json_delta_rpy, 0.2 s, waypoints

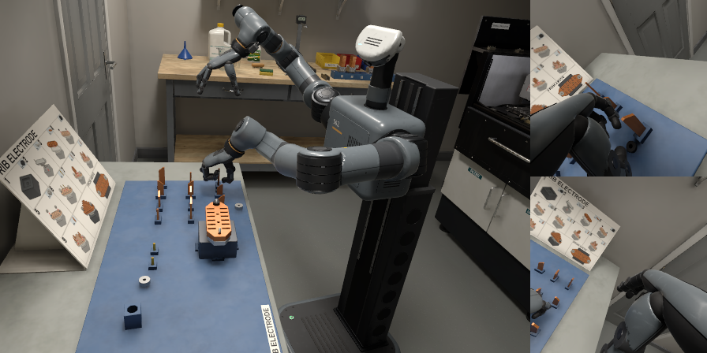R 453 -281 305, 0 0 -100, 95 -31 0, 96, tips 17 -13 122, 29 106 123, 6 107 125, -18 107 121. L 484 -139 49, -7 -4 -100, -87 49 5, 15, tips 17 -25 107, 26 -68 109, 6 -44 75, -13 -40 66. Base. Camera 769 945 650, -34 -82 -45, -94 34 9

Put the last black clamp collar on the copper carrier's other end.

{"right": {"position": {"x": 0.1, "y": 0.8, "z": 0.2}}, "left": {"position": {"x": -0.3, "y": 0.1, "z": -5.7}, "rotation": {"roll": -0.3, "pitch": -0.2, "yaw": -0.1}, "thumb": {"thumb_x": 0.1, "thumb_y": 0.0, "thumb_z": -0.1}, "index": {"index_x": 0.3, "index_y": -0.7, "index_z": -0.2}, "middle": {"middle_x": 0.0, "middle_y": 0.0, "middle_z": 0.1}, "ring": {"ring_x": -0.1, "ring_y": 0.0, "ring_z": -0.5}}, "base": {"forward": -0.1, "left": 0.0, "turn_left": 0.0}}
